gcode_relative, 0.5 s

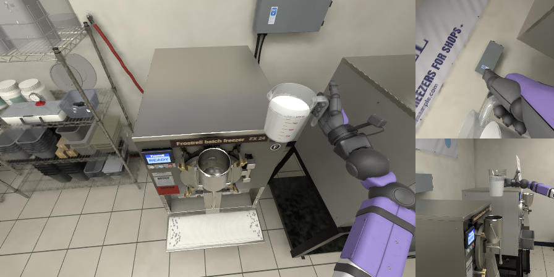R 701 -330 1569, 69 69 20, 72 -68 -11, 0, tips 53 100 78, 20 30 62, 5 29 63, -11 26 57, -29 46 78. Base. Head -5 48. Camera 278 -7 1875, 67 -6 -74, -9 -100 0

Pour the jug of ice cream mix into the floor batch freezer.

M100 (middle) 1.0 -1.0 -2.4
M100 (ring) -0.7 -0.9 -2.8
M100 (little) -0.1 -0.8 -1.9
M100 (base) 1.1 0.0 0.0
